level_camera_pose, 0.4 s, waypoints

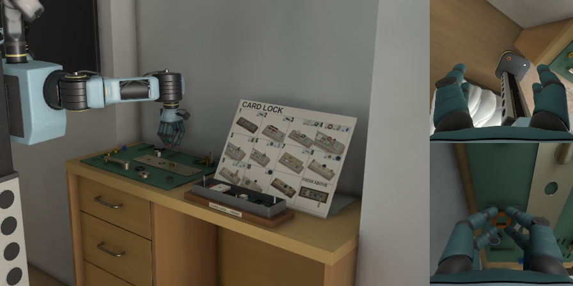R -161 549 1948, 0 100 1, -65 1 -76, 10, tips 19 -13 131, 19 13 130, -19 13 131, -19 -13 131. L -728 357 2020, 0 100 0, 98 0 -18, 112, tips 19 66 131, 19 -66 131, -19 -66 131, -19 66 131. Base. Camera 613, 0 27 96, 100 0 0
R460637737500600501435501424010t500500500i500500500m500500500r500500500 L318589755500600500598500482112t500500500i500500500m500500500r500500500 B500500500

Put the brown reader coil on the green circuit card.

R479632697500600500436500423000t500502499i500497499m500497499r500503500
